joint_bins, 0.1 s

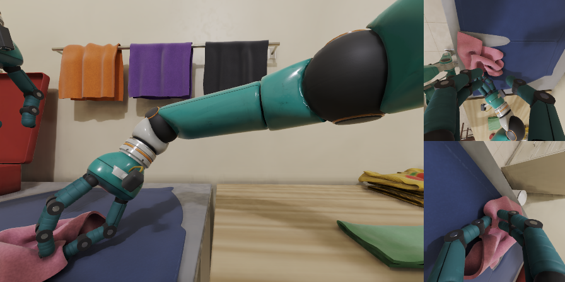R joints 114 9 -78 52 127 -73 -79, 415 245 815, -49 44 -75, -56 50 66, 11, tips 0 -14 145, 12 13 147, -12 14 146. L joints 112 110 -64 114 -65 88 35, 441 363 994, 16 -16 -98, 99 3 15, 40, tips 0 29 145, 12 -28 147, -12 -28 146. Torso joints 365. Base. Head 6 0. Camera 182 9 960, 100 10 0, 10 -100 0

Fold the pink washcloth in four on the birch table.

128 128 128 128 128 128 128 0 128 129 128 128 127 128 128 126 128 128 128 128 128 128 128 128 81 128 128 128 128 128 128 128 128 128 128 128 128 128 128 128
